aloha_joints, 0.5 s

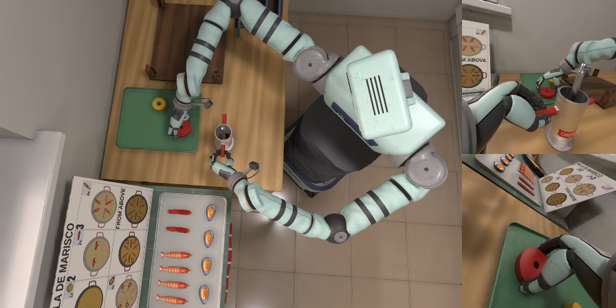R joints 75 104 -66 108 100 -44 31, 569 -407 21, 0 0 -100, 98 20 0, 63, tips 13 3 105, 20 79 106, 5 79 105. L joints 92 15 -47 73 106 -60 49, 531 -221 100, -54 -57 -62, -70 71 -4, 9, tips 13 -27 104, 17 -48 105, 4 -48 105. Torso joints 91. Base. Camera 648 -43 1067, -14 -16 -98, -75 66 0
[1.599, 0.270, -0.818, 1.276, 1.854, -1.054, 0.857, 0.11, 0.013, -0.027, 0.104, 0.017, -0.048, 0.105, 0.004, -0.048, 0.105, 1.314, 1.818, -1.149, 1.882, 1.744, -0.775, 0.535, 0.78, 0.013, 0.003, 0.105, 0.020, 0.079, 0.106, 0.005, 0.079, 0.105, 0.091, 0.000, 0.000, 0.000]

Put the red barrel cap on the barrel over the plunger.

[1.599, 0.270, -0.818, 1.278, 1.853, -1.053, 0.858, 0.00, 0.013, -0.036, 0.101, 0.017, -0.043, 0.103, 0.004, -0.044, 0.103, 1.340, 1.838, -1.122, 1.878, 1.824, -0.822, 0.477, 0.60, 0.014, 0.016, 0.106, 0.020, 0.071, 0.107, 0.006, 0.069, 0.105, 0.091, 0.000, 0.000, 0.000]
